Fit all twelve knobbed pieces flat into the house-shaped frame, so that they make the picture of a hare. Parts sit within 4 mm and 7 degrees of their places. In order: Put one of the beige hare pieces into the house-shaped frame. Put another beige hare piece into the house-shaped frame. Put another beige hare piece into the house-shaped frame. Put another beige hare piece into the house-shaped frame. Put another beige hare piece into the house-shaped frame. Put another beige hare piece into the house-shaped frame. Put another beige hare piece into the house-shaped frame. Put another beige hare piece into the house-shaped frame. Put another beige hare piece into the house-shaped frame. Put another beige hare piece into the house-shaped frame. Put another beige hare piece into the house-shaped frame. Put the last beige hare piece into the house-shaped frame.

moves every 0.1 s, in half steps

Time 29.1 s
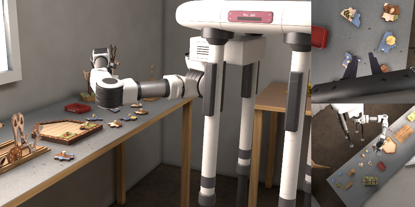C514 R448612691508594534598500479030e458576584

R551504609500538500500
R551506607502536501500
R551506607502536501500
R550508606500534500500
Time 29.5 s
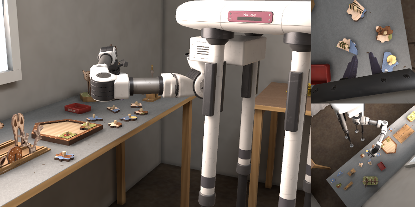C514 R458613713517594531589499454030e451575607

R551510607500530500500
R550514605500528500500
R548516599502524501500
R542516588501520503500
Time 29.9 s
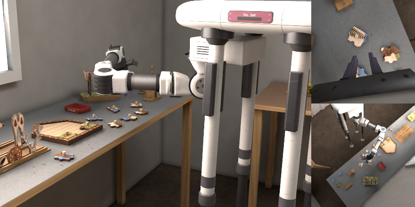C514 R468616734523594526577499437030e451575630

R535518568501514503500
R523522544
R514520525500502500500
R506514511
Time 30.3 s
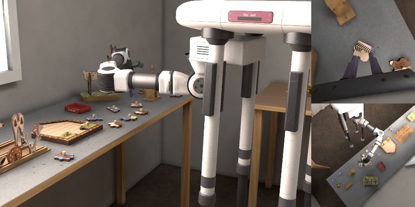C514 R473620745523594525573500432030e453576641

R503508503
hold
hold
hold
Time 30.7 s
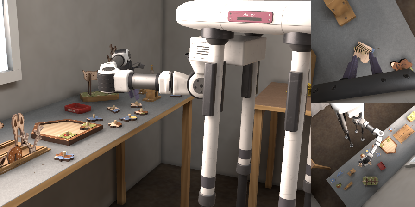C514 R473621745524594525573500432030e453577642

R505510504
R509520506
R510528508
R506528507
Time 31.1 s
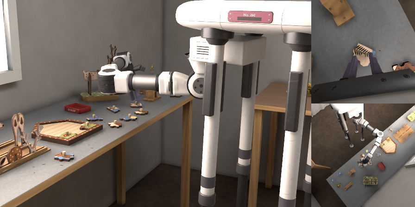C514 R475624746524594525573500432030e453578643

R505522504
R503514503
R502508501
R500506500
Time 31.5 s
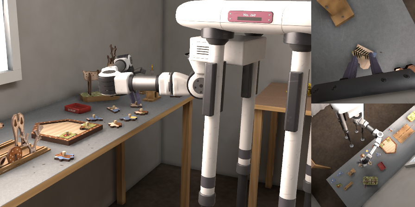C514 R475628747524594525573500432030e454580643

hold
hold
hold
R500500500500500500470
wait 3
